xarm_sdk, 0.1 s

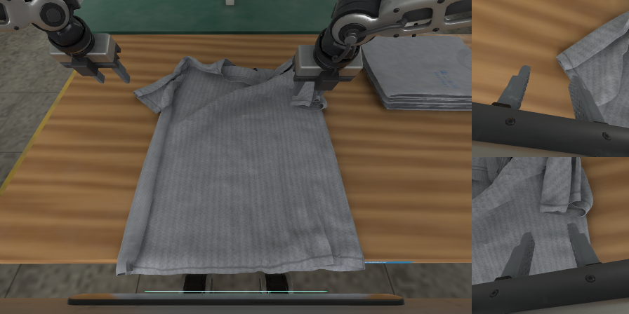R 517 -166 97, 37 0 -93, 0 -100 0, 46. L 572 301 88, 37 0 -93, -1 -100 0, 53. Base. Head 0 57. Camera 110 0 442, 54 0 -84, 0 -100 0
right.set_servo_cartesian([517.3, -166.0, 97.2, -179.9, -21.7, 0.2])
right.set_gripper_position(352)
left.set_servo_cartesian([572.1, 301.3, 88.3, 180.0, -21.7, -0.3])
left.set_gripper_position(406)
base.move(0.0, 0.0, 0.0)
head.move(0.0, 57.0)

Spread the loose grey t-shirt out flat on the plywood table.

right.set_servo_cartesian([521.7, -165.4, 97.1, -179.9, -21.2, -0.3])
left.set_servo_cartesian([574.1, 299.6, 88.2, 180.0, -21.9, -3.8])
head.move(0.0, 56.9)
